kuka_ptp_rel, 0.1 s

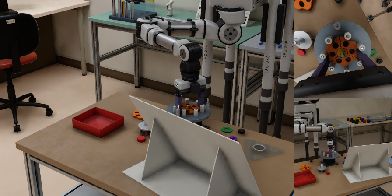R joints 54 94 -89 120 -86 89 4, 657 46 878, 0 1 -100, -88 48 1, 84. Torso joints 598. Base. Camera 2000 778 1591, -75 -52 -40, -56 83 -1

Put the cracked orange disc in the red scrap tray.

PTP_REL {A1 0.02, A2 0.79, A3 1.27, A4 -0.19, A5 1.32, A6 0.71, A7 -0.09}
GRIP(74.3)
